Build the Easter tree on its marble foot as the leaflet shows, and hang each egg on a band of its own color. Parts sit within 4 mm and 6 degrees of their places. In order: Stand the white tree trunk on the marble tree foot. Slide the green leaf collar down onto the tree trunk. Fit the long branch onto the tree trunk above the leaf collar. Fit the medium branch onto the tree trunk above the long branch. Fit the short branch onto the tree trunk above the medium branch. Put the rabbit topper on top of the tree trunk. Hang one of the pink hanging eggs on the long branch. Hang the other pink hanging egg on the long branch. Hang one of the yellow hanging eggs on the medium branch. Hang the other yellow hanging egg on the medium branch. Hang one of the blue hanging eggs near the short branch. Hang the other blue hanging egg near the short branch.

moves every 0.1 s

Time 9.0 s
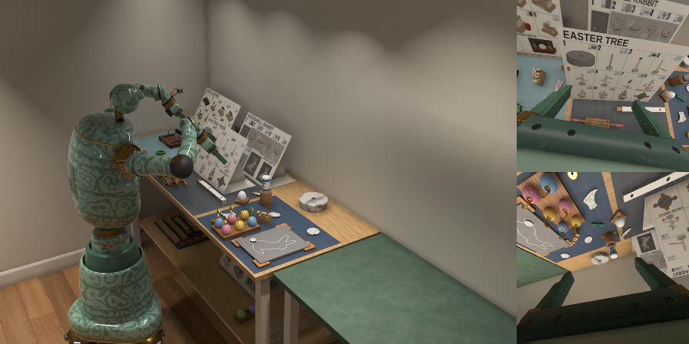C526 R460769848557579523462500592110e426740764 L412769964557579523538500408110e330740999

hold
R498503502500498501500
R496509504500495501500
R493516508500491501500
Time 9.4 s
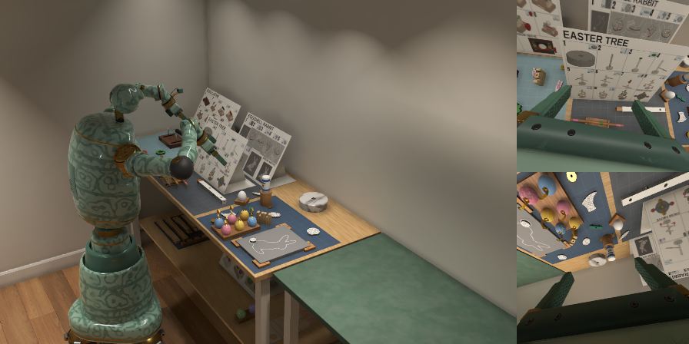C526 R459771849556579525459500591110e426741763 L412769964557579523538500408110e330740999

R489522511500487502500
R487527514500484502500
R486531515500482502500
R485533516500482502500
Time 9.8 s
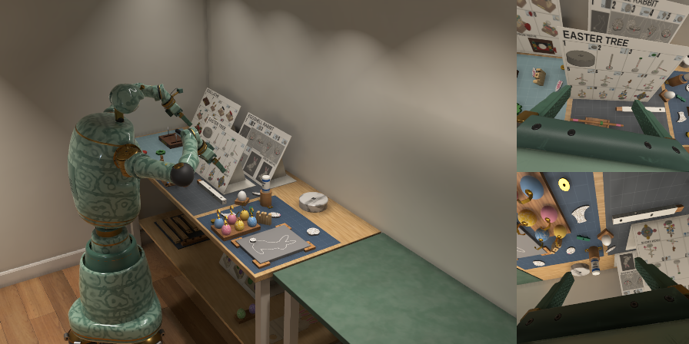C526 R453783855546581537439498579110e427748762 L412769964557579523538500408110e330740999

R485533517501482501500
R486531517502483501500
R487528514502485500500
R490521510502489499500
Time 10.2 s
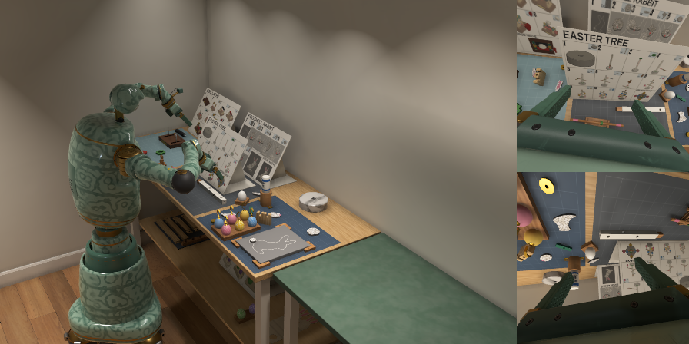C526 R447798862533580550420496560110e427755762 L412769964557579523538500408110e330740999

R494513507502493500500
R497506503501497500500
hold
hold
hold
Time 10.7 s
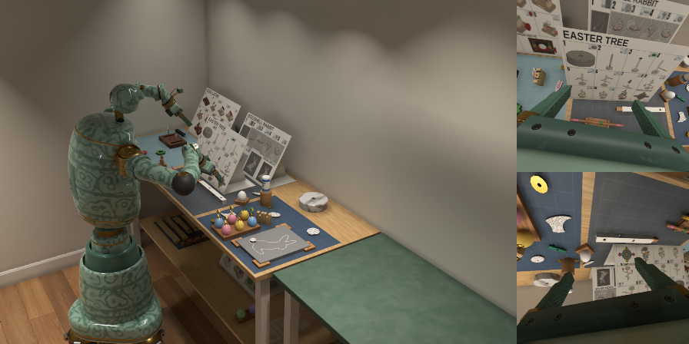C526 R446800863531579552417496556110e427757762 L412769964557579523538500408110e330740999

B500499503
B502495511
B504489523
B505484536
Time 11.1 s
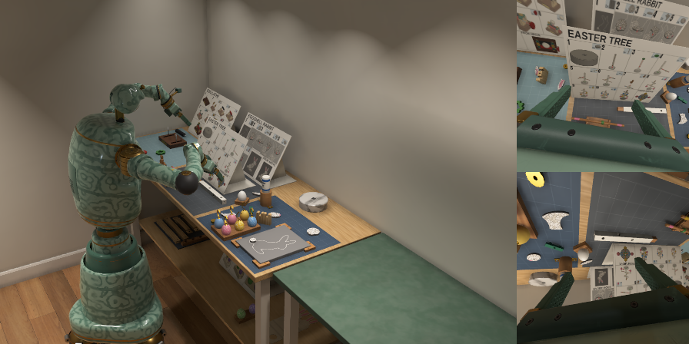C526 R447800866529579553415496553110e433757764 L410769965556579525542500409110e326740998

B507479547
R499499500 B509475556
B510472564
B511469570
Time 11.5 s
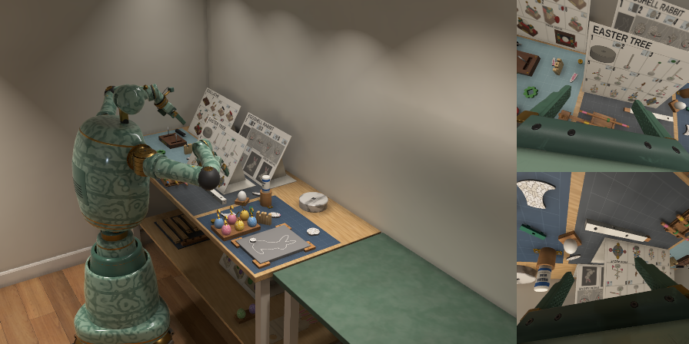C526 R452800879520579557408496538110e455757776 L399769970551579534556500417110e311740989

B512467573
B513467575
B513467574
B512468571
